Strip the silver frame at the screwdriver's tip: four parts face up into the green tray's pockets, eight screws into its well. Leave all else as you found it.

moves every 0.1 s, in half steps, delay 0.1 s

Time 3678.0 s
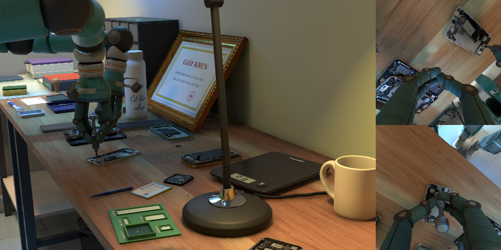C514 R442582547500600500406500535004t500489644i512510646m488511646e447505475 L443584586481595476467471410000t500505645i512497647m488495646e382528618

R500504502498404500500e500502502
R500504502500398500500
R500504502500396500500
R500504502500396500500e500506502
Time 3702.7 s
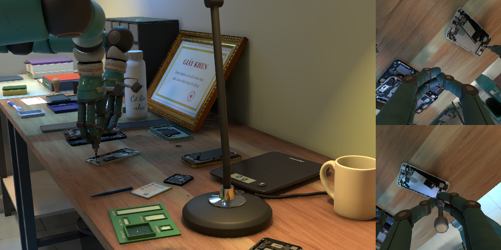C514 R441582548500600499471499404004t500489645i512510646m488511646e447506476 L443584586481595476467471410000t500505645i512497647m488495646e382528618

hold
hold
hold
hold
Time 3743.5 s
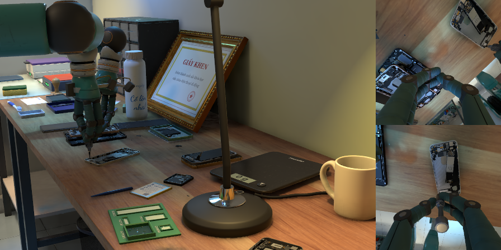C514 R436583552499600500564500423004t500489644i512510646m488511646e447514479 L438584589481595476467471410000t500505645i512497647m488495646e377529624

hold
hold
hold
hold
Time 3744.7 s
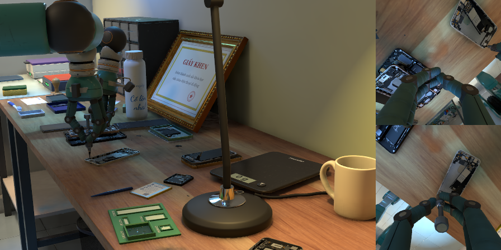C514 R436582552500600500600500491004t500489644i512510646m488511646e447514478 L438584589481595476467471410000t500505645i512497647m488495646e377529624

R499504496498390500500
R499504496500390500500
R499504496500390502500e500498498
R501504496500390502500
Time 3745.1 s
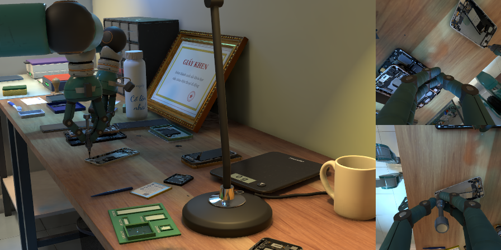C514 R435582551500600500576500565004t500489644i512510646m488511646e447513478 L438584589481595476467471410000t500505645i512497647m488495646e377529624

R502504498500390500500
R502504498500390500500
R504504497498390500500e500498500
R504504497498398500500
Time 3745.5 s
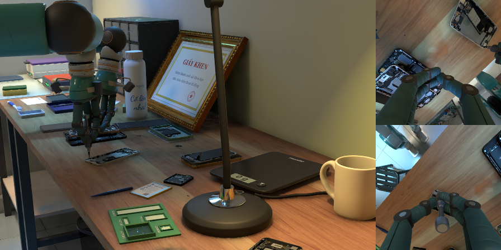C514 R436583550500600500506500600004t500489644i512510646m488511646e447513478 L438584589481595476467471410000t500505645i512497647m488495646e377529624

R502504498500434500500
R500504498500474500500
hold
R500504500
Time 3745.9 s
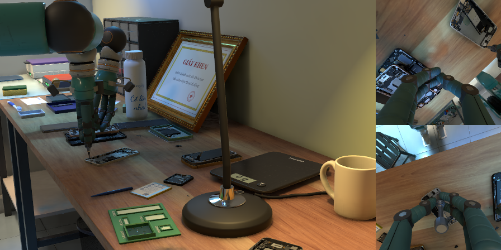C514 R436583550500600500476500597004t500489644i512510646m488511646e447513477 L438584589481595476467471410000t500505645i512497647m488495646e377529624

hold
hold
hold
hold
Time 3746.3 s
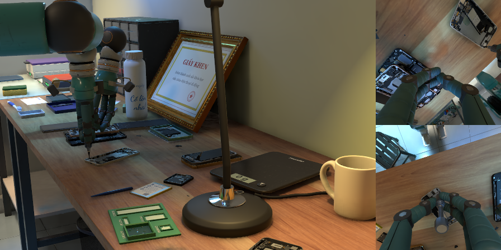C514 R436583550500600500476500597004t500489644i512510646m488511646e447513477 L438584589481595476467471410000t500505645i512497647m488495646e377529624

hold
hold
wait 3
R500500498
R500496500
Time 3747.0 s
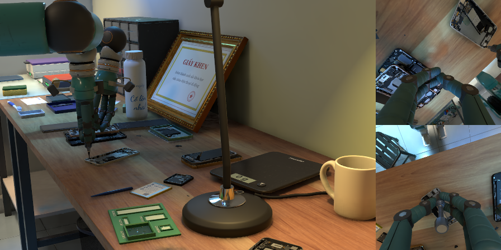C514 R436583550500600500476500597004t500489644i512510646m488511646e447513477 L438584589481595476467471410000t500505645i512497647m488495646e377529624

R502496500
hold
hold
R500502500
R500504500
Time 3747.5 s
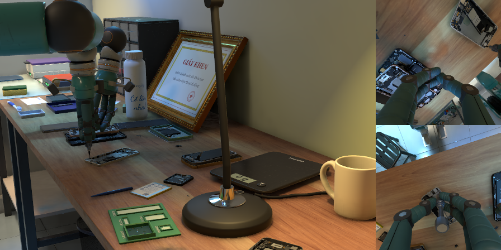C514 R436582550500600500476500597004t500489645i512510646m488511646e447513477 L438584589481595476467471410000t500505645i512497647m488495646e377529624

R500506500
hold
R500504500
hold
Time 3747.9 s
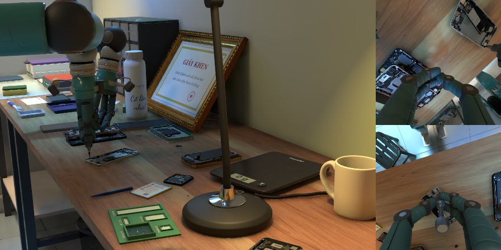C514 R436582550500600500476500597004t500489644i512510646m488511646e447513477 L438584589481595476467471410000t500505645i512497647m488495646e377529624

hold
R500504500500472500500
R502504500500442500500
R502504500498420500500e500498502
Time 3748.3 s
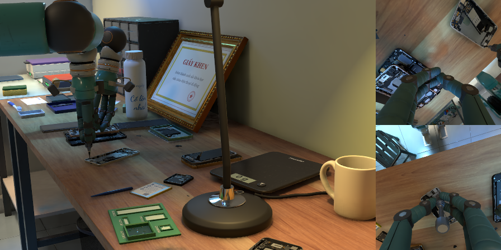C514 R436582550500600500463500593004t500489644i512510646m488511646e447514477 L438584589481595476467471410000t500505645i512497647m488495646e377529624

R504504499498408500500
R502504500500402500500
R502504500500400500500e500500500
R502504502500400500500
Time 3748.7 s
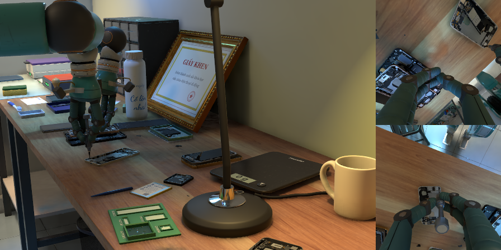C514 R437582550500600500419500558004t500489644i512510646m488511646e447513477 L438584589481595476467471410000t500505645i512497647m488495646e377529624

R502504502498408500500
R502506502498442500500
R502506500500476500500
hold
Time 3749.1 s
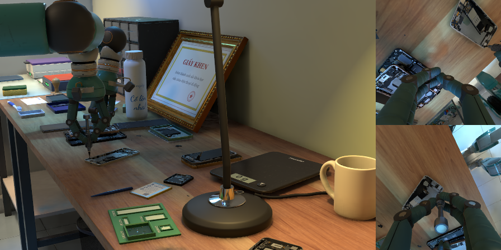C514 R437583551500600500400500500004t500489644i512510646m488511646e447513478 L438584589481595476467471410000t500505645i512497647m488495646e377529624

hold
R500500500
R500496500
R500496500
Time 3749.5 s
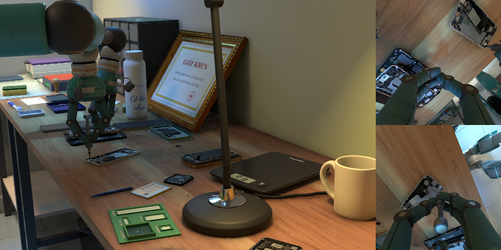C514 R437582551500600500400500499004t500489645i512510646m488511646e447513478 L438584589481595476467471410000t500505645i512497647m488495646e377529624

R500496498
R500500498
R500502500
R500504500
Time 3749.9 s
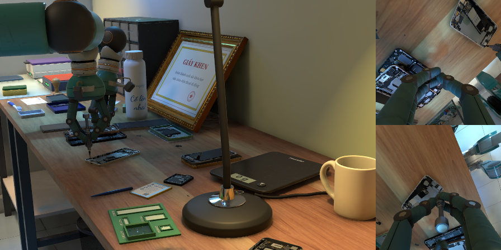C514 R437582551500600500400500499004t500489645i512510646m488511646e447513477 L438584589481595476467471410000t500505645i512497647m488495646e377529624

R500504500
R500504500
R500504500
hold
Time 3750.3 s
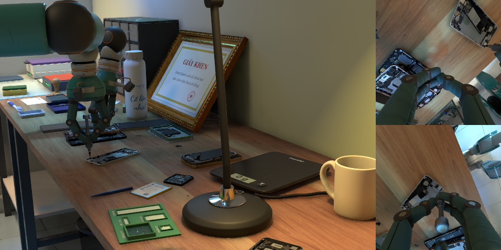C514 R437582551500600500400500499004t500489644i512510646m488511646e447514477 L438584589481595476467471410000t500505645i512497647m488495646e377529624

hold
hold
R500500500
R500496500
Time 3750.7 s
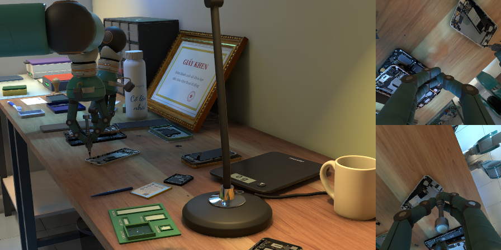C514 R437582551500600500400500499004t500489644i512510646m488511646e447514477 L438584589481595476467471410000t500505645i512497647m488495646e377529624

R502496500
hold
hold
R500502500
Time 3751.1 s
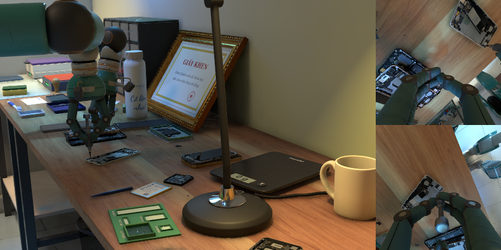C514 R437582551500600500400500499004t500489645i512510646m488511646e447513477 L438584589481595476467471410000t500505645i512497647m488495646e377529624

R500504500
R500506500
hold
R500504500
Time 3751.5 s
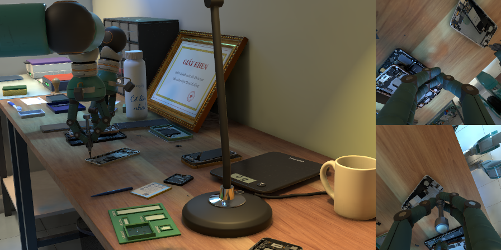C514 R438582551500600500400500499004t500489644i512510646m488511646e447514477 L438584589481595476467471410000t500505645i512497647m488495646e377529624

hold
hold
hold
hold
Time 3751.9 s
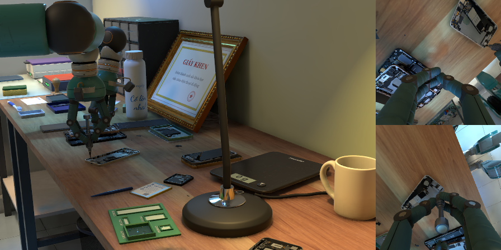C514 R438583551500600500400500499004t500489644i512510646m488511646e447514477 L438584589481595476467471410000t500505645i512497647m488495646e377529624

hold
hold
hold
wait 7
R500500500
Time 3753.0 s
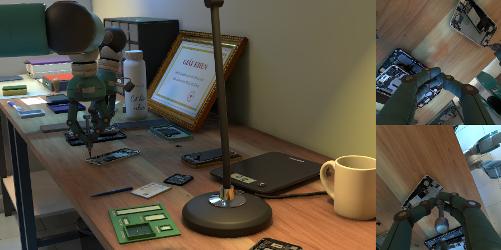C514 R438583551500600500400500499004t500489644i512510646m488511646e447514477 L438584589481595476467471410000t500505645i512497647m488495646e377529624

R500496500e499490504
R500496500
hold
hold
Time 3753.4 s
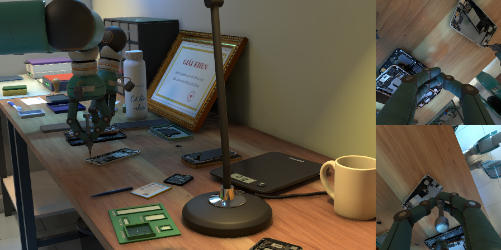C514 R437582551500600500400500499004t500489645i512510646m488511646e447512478 L438584589481595476467471410000t500505645i512497647m488495646e377529624

R500502500
R500504500
R500504500
R500504500
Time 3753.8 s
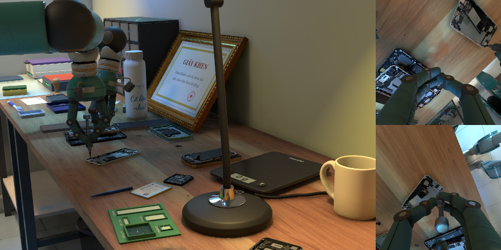C514 R438582551500600500400500499004t500489645i512510646m488511646e447513478 L438584589481595476467471410000t500505645i512497647m488495646e377529624

hold
hold
R500504498
hold
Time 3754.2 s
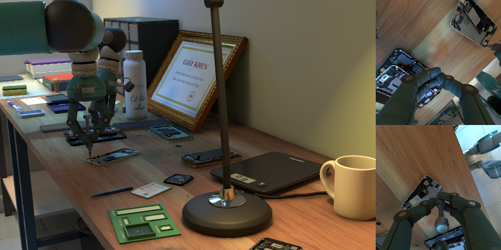C514 R437582551500600500400500499004t500489644i512510646m488511646e447513478 L438584589481595476467471410000t500505645i512497647m488495646e377529624

R500500500
R500496500
hold
hold
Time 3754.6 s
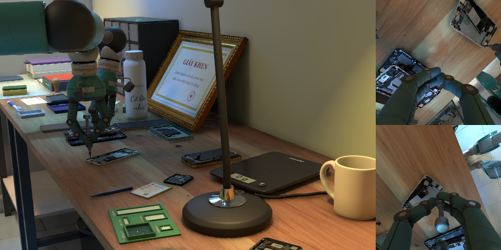C514 R437582551500600500400500499004t500489645i512510646m488511646e447513478 L438584589481595476467471410000t500505645i512497647m488495646e377529624

hold
R500502500
R500504500
R500506500
hold
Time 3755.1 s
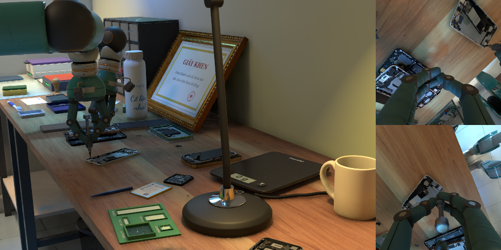C514 R437582551500600500400500499004t500489644i512510646m488511646e447513478 L438584589481595476467471410000t500505645i512497647m488495646e377529624

R500506500
hold
hold
hold
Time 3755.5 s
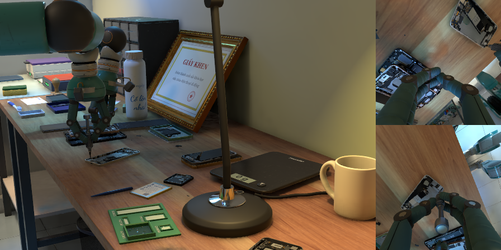C514 R437583551500600500400500499004t500489644i512510646m488511646e447513478 L438584589481595476467471410000t500505645i512497647m488495646e377529624

R500504500498472500500
R500504500498442500500
R498504502500420502500
R498504502500408502500e500500502
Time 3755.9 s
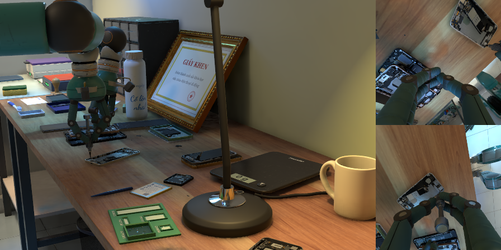C514 R437583551500600500407500464004t500489644i512510646m488511646e447513478 L438584589481595476467471410000t500505645i512497647m488495646e377529624

R498504502500404500500
R498504502500402500500
R498504502500402500500
R498504500500408500500e499498506
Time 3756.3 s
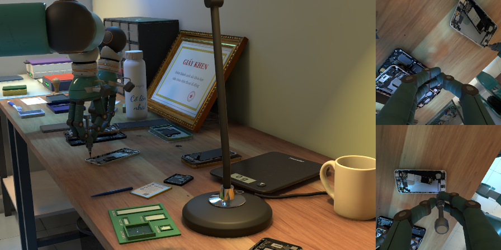C514 R437583552500600500445500417004t500489644i512510646m488511646e447513478 L438584589481595476467471410000t500505645i512497647m488495646e377529624

R496504501500440500500
R498504500500476500500
hold
hold
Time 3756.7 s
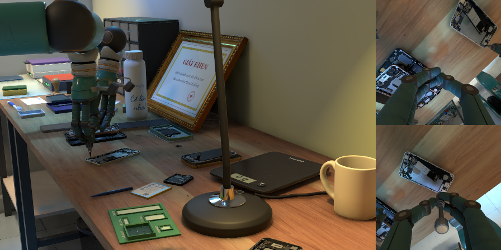C514 R437583552500600500477500403004t500489644i512510646m488511646e447513479 L438584589481595476467471410000t500505645i512497647m488495646e377529624

hold
hold
hold
hold
hold
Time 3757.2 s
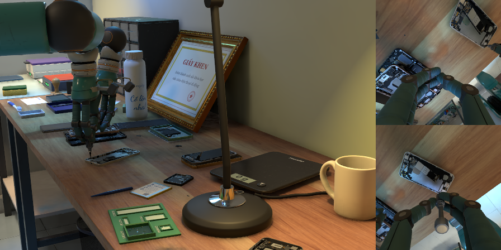C514 R437583552500600500477500403004t500489644i512510646m488511646e447513479 L438584589481595476467471410000t500505645i512497647m488495646e377529624

hold
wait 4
R500500500
R500494500
R500488500
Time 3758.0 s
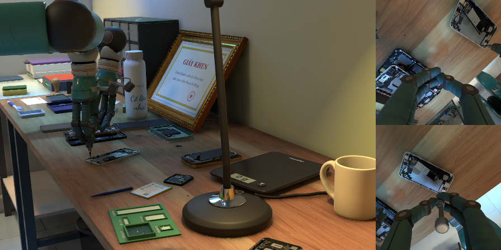C514 R437583552500600500477500403004t500489645i512510646m488511646e447513479 L438584589481595476467471410000t500505645i512497647m488495646e377529624

R500482500500506500500
R500486500500540500500
R502494500500578500500
R502500498500596500500e500496500
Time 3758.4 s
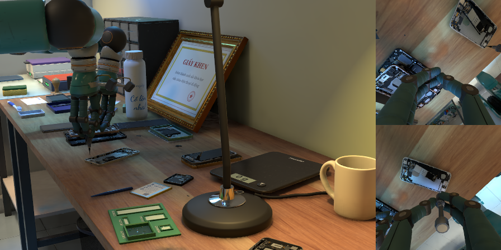C514 R437580552500600500450500413004t500489645i512510646m488511646e447512478 L438584589481595476467471410000t500505645i512497647m488495646e377529624

R504500497500600500500
R502500498500600500500
R501500496500600500500
R499500496500600500500e500494498
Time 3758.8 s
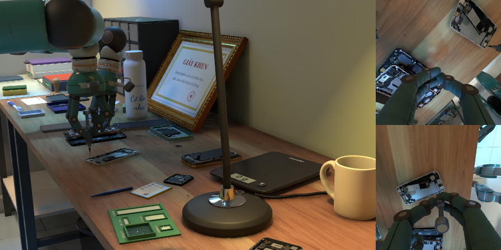C514 R437580551500600500405500469004t500489645i512510646m488511646e447512478 L438584589481595476467471410000t500505645i512497647m488495646e377529624

R500500498500594500500
R500500500500558500500
R500502498500522500500
R500500500
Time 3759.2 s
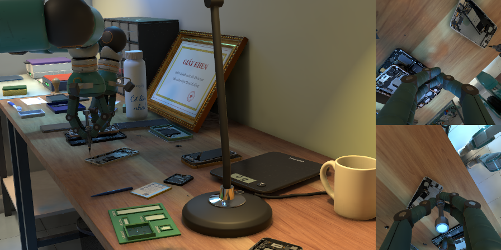C514 R437580551500600500401500513004t500489645i512510646m488511646e447511477 L438584589481595476467471410000t500505645i512497647m488495646e377529624

hold
R500498500500506500500
R498500498500542500500
R498500498500582500500
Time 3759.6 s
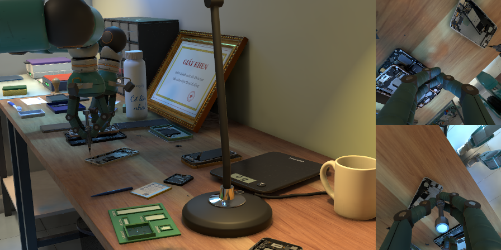C514 R437580551500600500402500519004t500489645i512510646m488511646e447511477 L438584589481595476467471410000t500505645i512497647m488495646e377529624

R498500498500602500500e500496500
R498500498500606500500
R498500498500606500500
R498500498500606500500e500496500
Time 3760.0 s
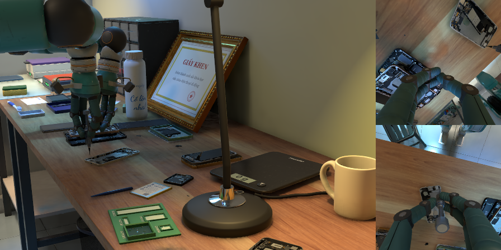C514 R437580550500600500448500586004t500489645i512510646m488511646e447511477 L438584589481595476467471410000t500505645i512497647m488495646e377529624

R498500498500606500500
R496500501500606500500
R496500501500606500500
R498500502500606500500m500482492e499494504
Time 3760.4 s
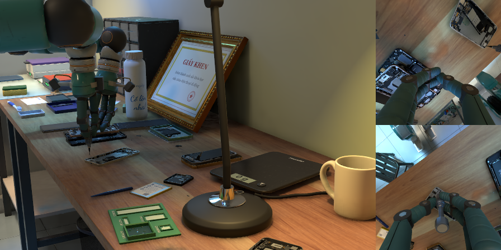C514 R436580550500600500523500597004t500489645i512510646m488511646e447511477 L438584589481595476467471410000t500505645i512497647m488495646e377529624

R498500502500606500500
R498498502500606500500
R498500502500606500500
R498500502500606500500e499494506
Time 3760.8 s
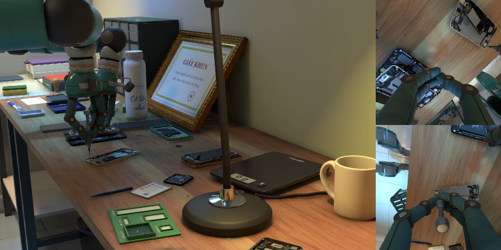C514 R436580551500600500580501560004t500489645i512510646m488511646e447510478 L438584589481595476467471410000t500505645i512497647m488495646e377529624

R498500502500606500500
R501498504500606498500
R503500504500606498500
R503500504500606500500e500498500
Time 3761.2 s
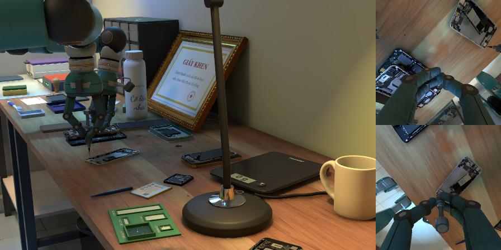C514 R436580551500600499597500477004t500489645i512510646m488511646e447510479 L438584589481595476467471410000t500505645i512497647m488495646e377529624

R502500502502606500500
R502500502500598498500
R500506500500562500500
R498510500500524500500
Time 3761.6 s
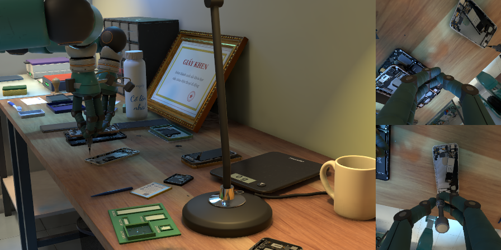C514 R436580552500600499566500425004t500489645i512510646m488511646e447510479 L438584589481595476467471410000t500505645i512497647m488495646e377529624

R498510500
R498508500
R500508500
R500506500
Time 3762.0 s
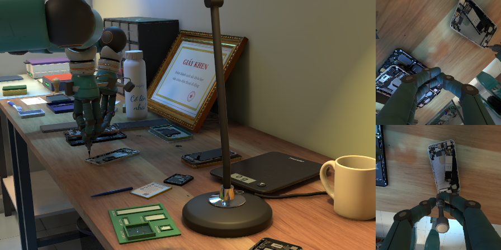C514 R436582552500600500562500422004t500489645i512510646m488511646e447511479 L438584589481595476467471410000t500505645i512497647m488495646e377529624

R500504500
R500504500
hold
hold
hold
